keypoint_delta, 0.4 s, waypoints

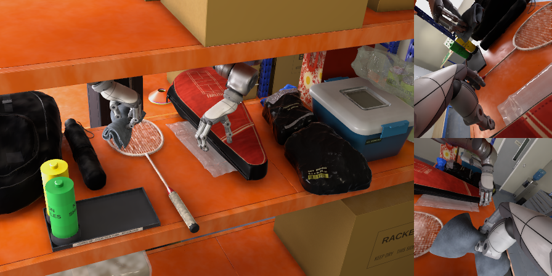R -197 843 1353, -1 99 13, 100 1 -3, 11, tips 14 26 134, 25 52 135, 7 54 137, -11 54 132. L 74 940 1400, 10 98 -18, 88 0 48, 78, tips 10 1 134, 25 -94 136, 6 -94 135, -11 -95 131. Base. Camera 1064, 3 55 83, 100 -5 0

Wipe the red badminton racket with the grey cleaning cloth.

R541526564497497502474497516t506550478i493475486m498483490r500498499 L499501500489500495514500506t501493500i500506500m501508500r500508500 B500500500
